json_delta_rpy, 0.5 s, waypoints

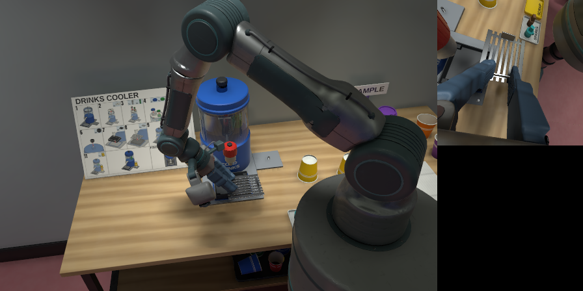R 383 192 119, -22 -57 -79, -96 26 8, 29. Base. Camera -355 441 936, 74 -22 -64, -33 -94 -6

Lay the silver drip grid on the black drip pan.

{"arm": {"position": {"x": 96.1, "y": 50.6, "z": -48.3}, "rotation": {"roll": -1.9, "pitch": 0.9, "yaw": -2.1}, "grip": 0.00}}
